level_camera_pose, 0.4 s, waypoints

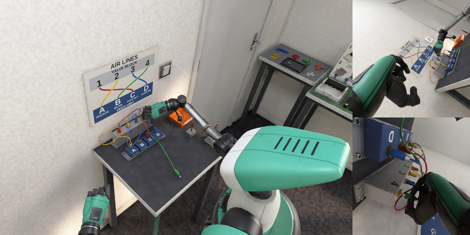R -73 968 1063, -85 36 39, -42 -1 -91, 1, tips 18 35 106, 19 56 108, 7 45 63, -10 43 56, -22 41 51. L -174 895 516, -21 57 79, -28 74 -61, 22, tips 17 -21 107, 17 -73 107, 6 -44 74, -10 -41 66, -21 -39 60. Base. Camera 1076, 8 68 73, 99 -11 0
R482742516415536539458499409001t500500500i500500500m500500500r500500500l500500500 L457724379479557579472574439022t500500500i500500500m500500500r500500500l500500500 B500500500

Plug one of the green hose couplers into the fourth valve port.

R482743516415536539458499409000t503522486i505478485l501499501 L456724379479557579472574439022m499500500
